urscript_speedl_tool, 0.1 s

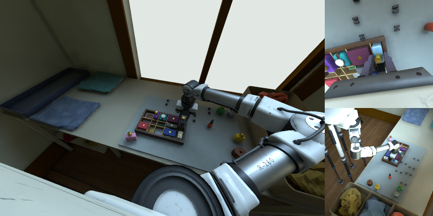R 131 531 402, -1 100 -1, 96 0 -28, 30. Base. Camera 620, 0 74 68, 100 0 0

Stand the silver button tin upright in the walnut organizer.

speedl(in_tool([0.000, 0.000, -0.034, 0.00, 0.00, 0.00]), a=5)
rq_move(186)
set_base([0.000, 0.000, 0.00])
